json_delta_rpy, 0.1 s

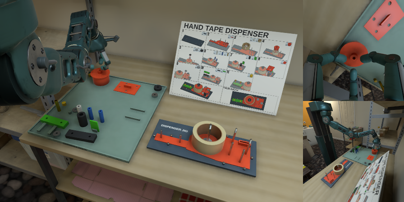R 658 239 80, 0 0 -100, -99 -16 0, 37, tips 0 -27 137, 23 13 136, -23 13 136. Base. Camera -103 -281 614, 73 27 -63, 33 -94 -1

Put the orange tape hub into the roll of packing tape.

{"arm": {"grip": 0.26}}
